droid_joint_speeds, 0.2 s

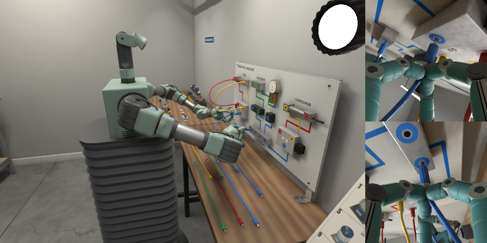R joints 68 19 -105 99 -15 -70 -2, 617 69 133, 88 48 -2, -37 66 -66, 1, tips 0 -8 135, 9 4 132, -8 2 130. L joints 68 56 -100 87 -112 -47 100, 620 215 179, 65 -75 16, 66 65 37, 0, tips 0 7 134, 8 -6 133, -6 -3 133. Torso joints 398. Base. Camera 95 -955 610, 16 92 -35, 98 -18 -4

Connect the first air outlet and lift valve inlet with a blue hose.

[0.00, 0.00, -0.01, -0.07, -0.08, 0.07, 0.03, 0.86, 0.000, 0.000, 0.000, 0.000, 0.000, 0.000, 0.000, 0.000, 0.000, 0.00, -0.04, 0.00, -0.07, 0.00, 0.00, 0.03, 0.84, 0.000, 0.000, 0.000, 0.000, 0.000, 0.000, 0.000, 0.000, 0.000, 0.000, -0.002, -0.001, 0.00]
